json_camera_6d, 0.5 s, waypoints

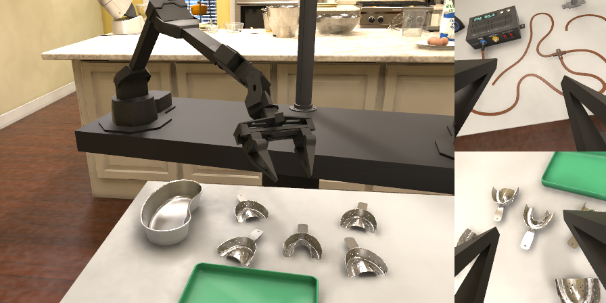R 111 39 736, 25 86 -45, -93 9 -35, 66. L 770 -84 735, -12 84 -52, -83 21 52, 66. Camera 430, -2 -93 -38
{"right": {"position": [0.111, 0.039, 0.736], "rotation": [0.259, -0.507, -0.822, -0.932, 0.091, -0.350], "gripper": 0.066}, "left": {"position": [0.770, -0.084, 0.735], "rotation": [-0.548, -0.493, -0.676, -0.828, 0.208, 0.520], "gripper": 0.066}}

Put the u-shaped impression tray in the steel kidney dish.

{"right": {"position": [0.132, 0.097, 0.733], "rotation": [0.136, -0.364, -0.921, -0.978, 0.101, -0.184], "gripper": 0.066}, "left": {"position": [0.770, -0.084, 0.735], "rotation": [-0.549, -0.492, -0.676, -0.828, 0.208, 0.521], "gripper": 0.066}}
